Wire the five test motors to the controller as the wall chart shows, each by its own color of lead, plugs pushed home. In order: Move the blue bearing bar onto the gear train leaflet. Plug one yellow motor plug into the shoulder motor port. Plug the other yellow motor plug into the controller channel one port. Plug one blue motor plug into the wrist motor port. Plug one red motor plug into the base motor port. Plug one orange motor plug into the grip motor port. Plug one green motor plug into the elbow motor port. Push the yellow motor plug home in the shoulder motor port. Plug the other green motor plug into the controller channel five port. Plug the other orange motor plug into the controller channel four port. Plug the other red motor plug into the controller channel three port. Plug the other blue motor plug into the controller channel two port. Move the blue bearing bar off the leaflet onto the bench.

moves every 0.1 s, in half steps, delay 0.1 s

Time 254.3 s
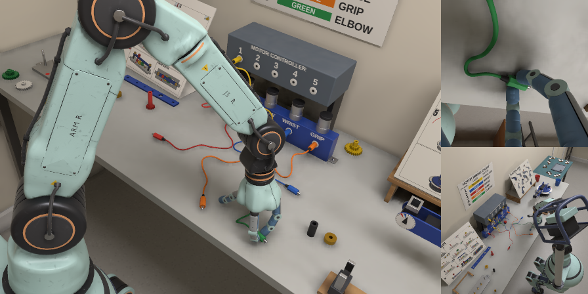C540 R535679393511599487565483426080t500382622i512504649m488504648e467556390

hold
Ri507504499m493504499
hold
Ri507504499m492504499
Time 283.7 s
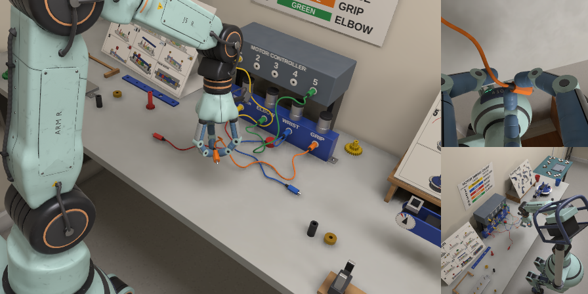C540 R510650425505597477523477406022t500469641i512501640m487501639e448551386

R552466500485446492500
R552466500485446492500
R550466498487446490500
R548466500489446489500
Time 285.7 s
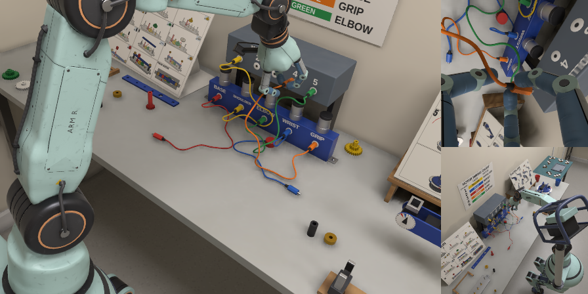C540 R549625464533589531564455562022t500469641i512501640m487501639e459554393

R506496515500484500500
hold
R500500500502498500500
hold
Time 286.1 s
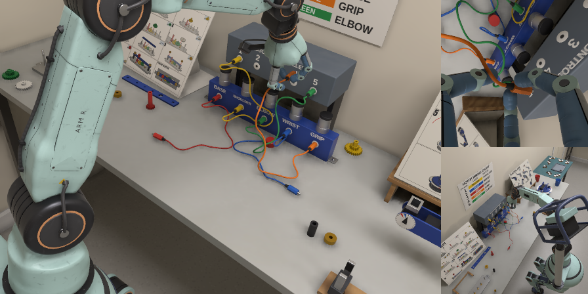C540 R551624468528589535554455571022t500469641i512501640m487501639e462556395

hold
R497516504498500502500
R493536511496500502500
R493552521495500505500
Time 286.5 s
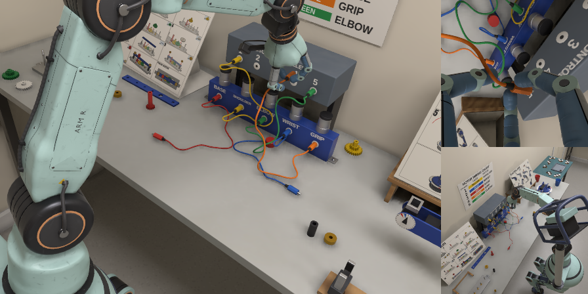C540 R550625469527589536554455571022t500469641i512501640m487501639e463556396

R495558529495500507500
R504544534495500507500
R514526533495500505500
R518512530
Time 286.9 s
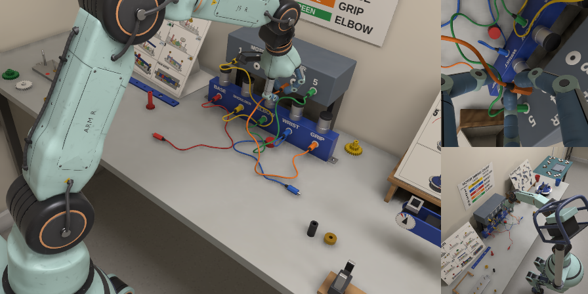C540 R550636474523592532556461573022t500469641i512501640m487501639e468560401

R517504524498500502500
R512500515
hold
hold
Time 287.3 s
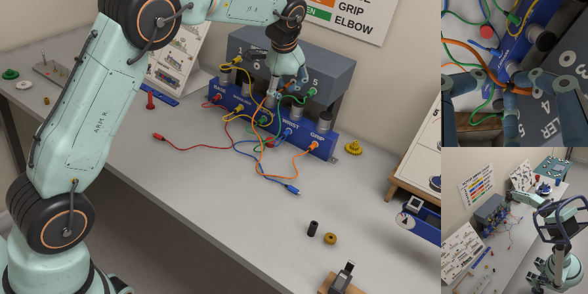C540 R553638479522593530557463574022t500469641i512501640m487501639e473564405

hold
R502500502498498500500
R502500504496496502500
R505500507
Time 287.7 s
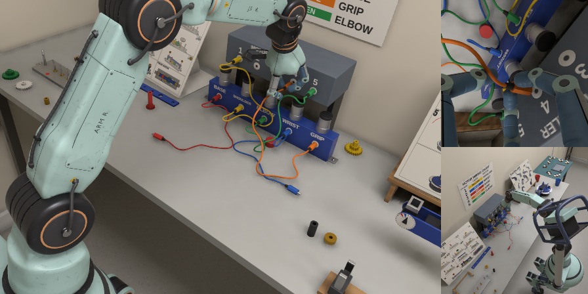C540 R553638480522593529556463574022t500469641i512501640m487501639e473564406

R507498509
R507500509
R507502511
R510502513
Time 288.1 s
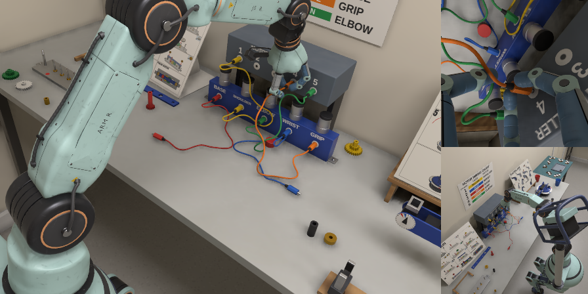C540 R554638481520594529556465575022t500469641i512501640m487501639e475566407

R510502513500500500500
R510502513
R509502511
R502500504
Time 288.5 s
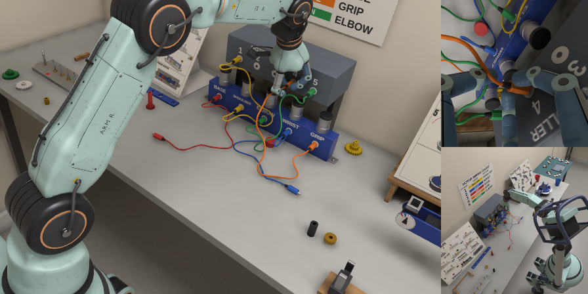C540 R555638483520594528556465575022t500469641i513498638m488497637e477568409

R498500496
R496500497
hold
hold
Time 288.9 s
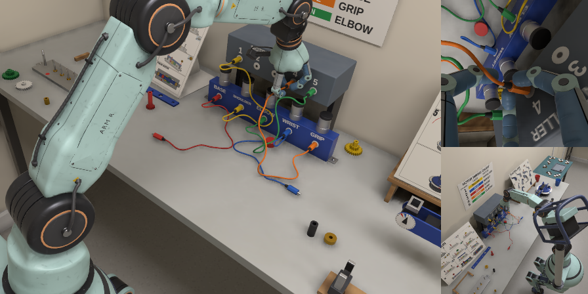C540 R555638482520594529556465575021t500470641i513499639m488499638e476567408

hold
hold
hold
Rt500496503i507504499m493505499
Rt500496504i506507500m493508501
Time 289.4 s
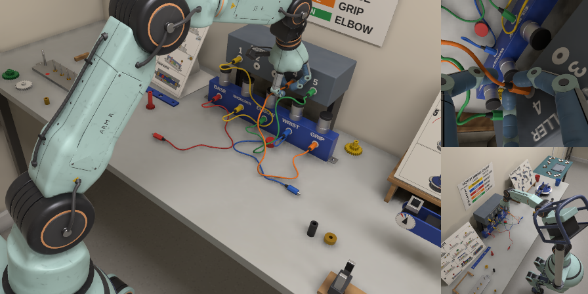C540 R555638482520594529556465575022t500469641i513500639m487499638e476567408

Rt500496503i505509499m494509501
Ri509510503m491508504
Rt500498501i502504504m499503504
Ri496499503m504500503
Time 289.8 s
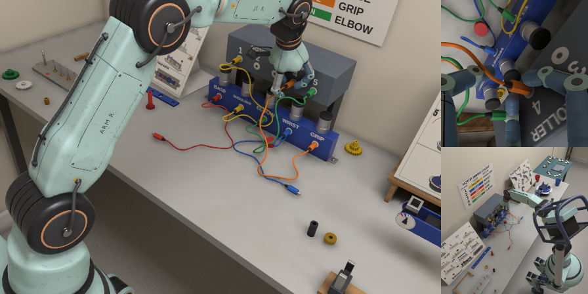C540 R555638483520594529556465575039t500464645i521510640m479509640e476567408

Rt500497501i494498502m506499502
Rt500497502i496499503m503500503
Rt500498501i500501503
Ri501501503m499501503
